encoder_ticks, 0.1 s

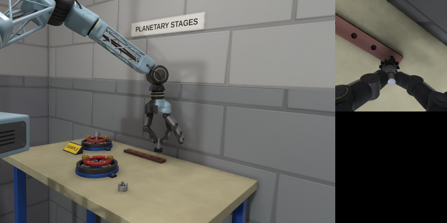R joints -19 59 -53 93 52 54 28, 767 -205 106, 1 -7 -100, 19 -98 7, 6, tips 0 -16 175, 30 99 175, 0 14 178, -30 99 175. Torso joints 581. Base. Camera -239 -569 348, 94 31 -11, 32 -95 5
1830,2717,1442,3101,2638,2661,2367,6,0,-16,175,30,99,175,0,14,178,-30,99,175,581,0,0,2048

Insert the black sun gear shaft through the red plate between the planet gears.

1796,2667,1444,3167,2619,2637,2273,0,0,6,165,30,97,175,0,-21,159,-30,97,176,581,0,0,2048
